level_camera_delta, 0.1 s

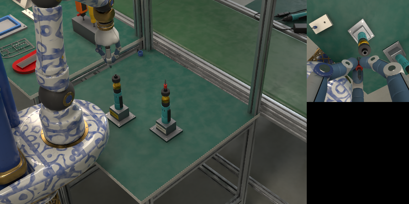R -194 1062 1461, 0 100 2, 91 0 -41, 6, tips 0 -9 146, 10 6 146, -11 6 146. Base. Camera 2097, -2 66 75, 100 3 0

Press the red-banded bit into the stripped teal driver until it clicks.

R516502497499500500494t500513492i482491489m517491489 B500500500
